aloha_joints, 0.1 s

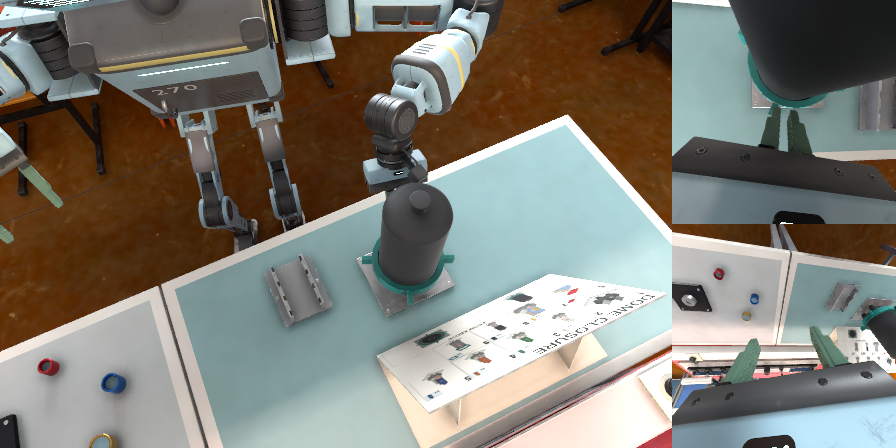R joints 129 47 -57 107 -83 104 -152, 495 -207 359, 34 25 -91, -58 81 0, 70. L joints 136 82 -108 132 -111 72 -122, 455 367 108, 43 3 -90, 6 -100 0, 12. Torso joints 372. Base. Camera 901 208 951, -47 3 -88, 16 99 -5
[2.367, 1.425, -1.893, 2.305, -1.942, 1.258, -2.134, 0.10, 2.257, 0.812, -0.994, 1.866, -1.441, 1.812, -2.660, 0.64, 0.372, 0.000, 0.000, 0.000]

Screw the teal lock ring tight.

[2.375, 1.289, -1.915, 2.320, -1.987, 1.336, -1.833, 0.10, 2.253, 0.814, -0.995, 1.868, -1.442, 1.809, -2.660, 0.64, 0.373, 0.000, 0.000, 0.000]
